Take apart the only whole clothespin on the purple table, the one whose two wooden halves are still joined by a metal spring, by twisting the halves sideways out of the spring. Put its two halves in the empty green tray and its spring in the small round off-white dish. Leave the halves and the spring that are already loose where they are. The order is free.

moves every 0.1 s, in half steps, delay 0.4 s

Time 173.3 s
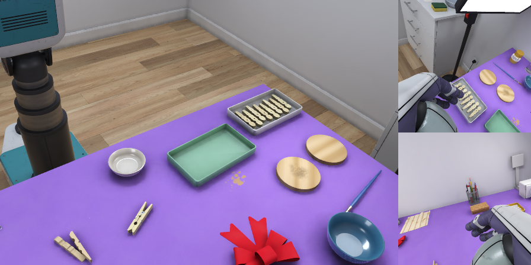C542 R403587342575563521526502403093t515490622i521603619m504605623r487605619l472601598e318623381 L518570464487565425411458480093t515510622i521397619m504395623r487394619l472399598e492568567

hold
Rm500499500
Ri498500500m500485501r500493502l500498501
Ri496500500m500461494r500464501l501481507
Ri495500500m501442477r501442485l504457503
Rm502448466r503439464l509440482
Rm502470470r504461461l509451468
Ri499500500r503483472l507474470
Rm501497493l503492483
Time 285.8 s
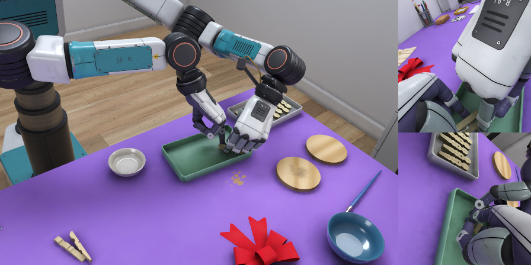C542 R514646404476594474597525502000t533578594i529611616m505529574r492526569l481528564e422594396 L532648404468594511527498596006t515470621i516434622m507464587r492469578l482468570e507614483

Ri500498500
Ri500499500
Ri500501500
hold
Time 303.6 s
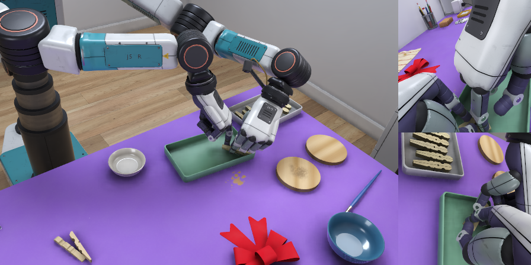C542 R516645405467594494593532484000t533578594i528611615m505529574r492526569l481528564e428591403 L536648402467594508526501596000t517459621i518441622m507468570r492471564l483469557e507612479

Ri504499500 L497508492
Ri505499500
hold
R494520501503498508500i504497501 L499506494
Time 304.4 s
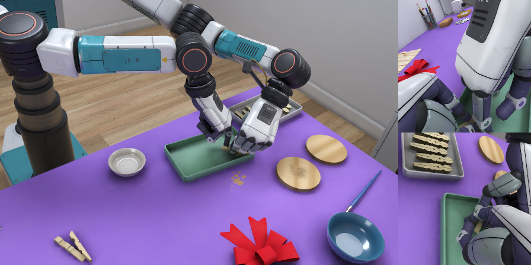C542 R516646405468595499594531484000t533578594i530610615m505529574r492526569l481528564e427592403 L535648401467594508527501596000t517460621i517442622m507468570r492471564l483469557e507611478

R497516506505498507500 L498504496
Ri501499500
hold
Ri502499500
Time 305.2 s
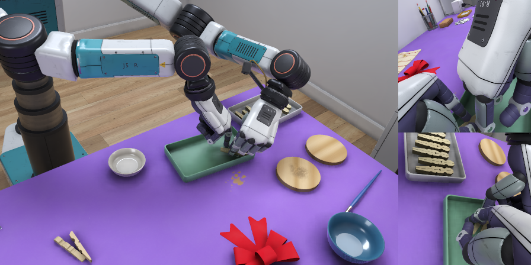C542 R516646406469595504594531487000t533578594i528610615m505529574r492526569l481528564e427593402 L535648400467594508527501596000t518459621i517441622m507468570r492471564l483469557e506611477

L508504503
R494512501499500506500 L508504503
R494504499494496499500
R494496495488494495500
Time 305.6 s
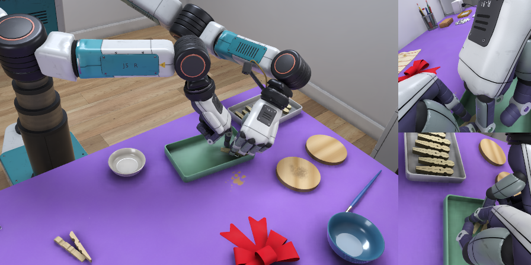C542 R516646406469595504594531487000t533578594i529611615m505529574r492526569l481528564e427593402 L535648400467594508527501596000t519459621i517441622m507468570r492471564l483469557e506611477

R493492489487496491500 L502504500
R491494485491498489500i499499501e477494468
R491502485495500493500i499501500
R495504488498500496500
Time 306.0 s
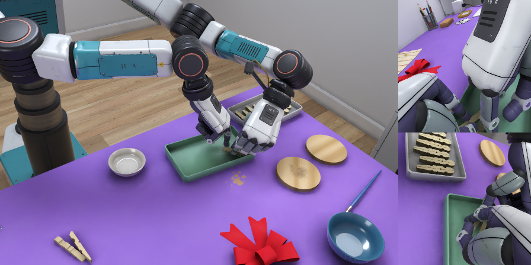C542 R516647406471596500595528487000t533578594i530610615m505529574r492526569l481528564e425594400 L536648400466594508527502596000t519459621i517441622m507468570r492471564l483469557e507610477

R499504494i499501499
hold
Lt497474486
hold
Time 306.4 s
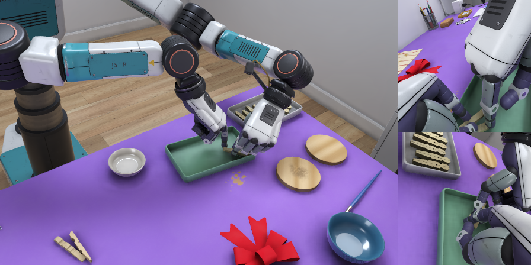C542 R515646403478597494597521487000t533578594i530609616m505529574r492526569l481528564e421593394 L537648400466594508527502596000t518459621i517441622m507468570r492471564l483469557e507610477

hold
R504500496
R509498495
R506500497
R502502498
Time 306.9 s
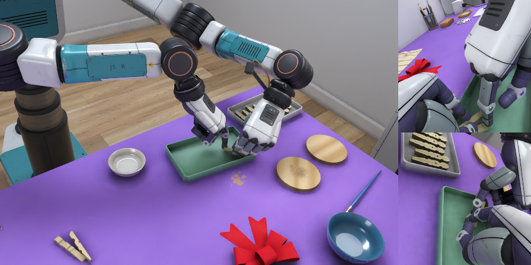C542 R514646402478597494597521487000t533578594i529610615m505529574r492526569l481528564e420593393 L537648400466594508527502596000t518459621i517441622m507468570r492471564l483469557e507610477

R498506500
R494508499500500502500
R492510499500500504500i499499501
R492512499499500506500
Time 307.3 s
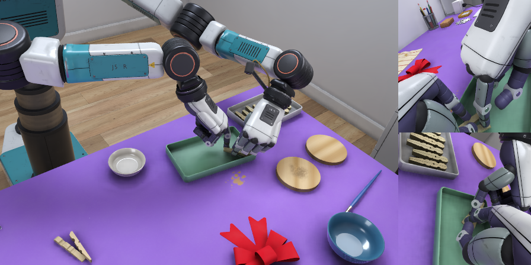C542 R516646402478597494597521487000t533578594i529610615m505529574r492526569l481528564e421593394 L537648400466594508527502596000t518458621i517440622m507468570r492471564l483469557e507610477

R494512499
hold
hold
R496514500501502508500i500496502
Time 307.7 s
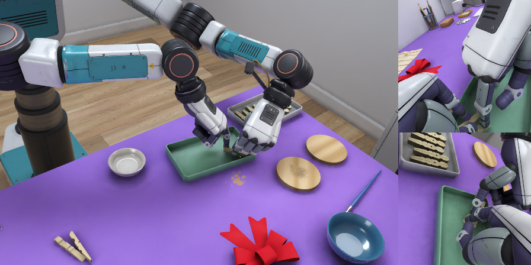C542 R515647402478597494597521487000t533578594i529612615m505529574r492526569l481528564e421594394 L537648400467594508527502596000t517458621i517440622m507468570r492471564l483469557e507610477

R494516499501502510500
R492520499501500512500i500494503
R492522499501500514500
R494522501501500512500i499492503 L500504498i504527489
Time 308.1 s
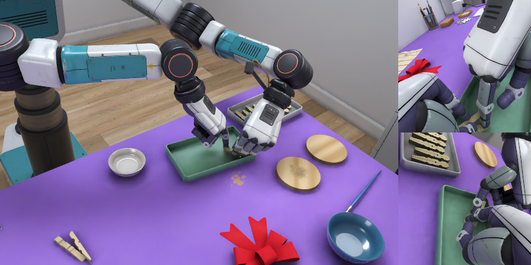C542 R515647402478597494597521488000t533578594i529613614m505529574r492526569l481528564e421594394 L537648400467594508526502596000t517458621i517440622m507468570r492471564l483469557e507610477

R496522504503500510500i500491504
Ri500490504 L500504496
R494522503 L501504494
R494522503503500510500i502490504 L501504494
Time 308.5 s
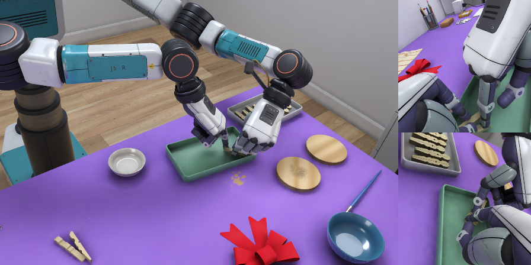C542 R514647402476597495596523487000t533578594i529615614m505529574r492526569l481528564e421594394 L537648401467594508526502596000t517458621i517440622m507468570r492471564l483469557e507610477

R494524503i502489504 L501506494
R494522503 L501506494
Ri503489504
R494522503501498512500i503487504
